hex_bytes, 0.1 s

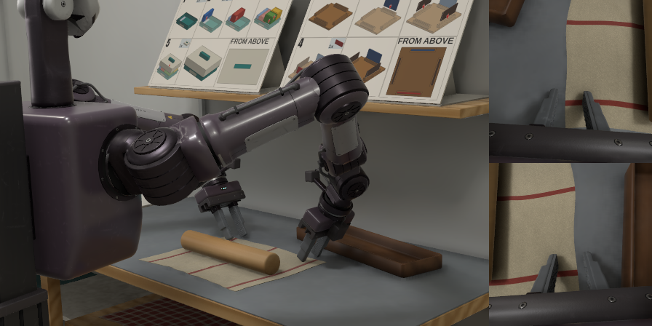R 122 505 1684, -36 85 40, 74 0 67, 34. L -40 505 1865, 36 85 -40, -74 0 -67, 33. Base. Camera 521, -1 18 98, 100 4 0

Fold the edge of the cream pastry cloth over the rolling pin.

7FE7FF806800800800B11800800800800800800B33800800800
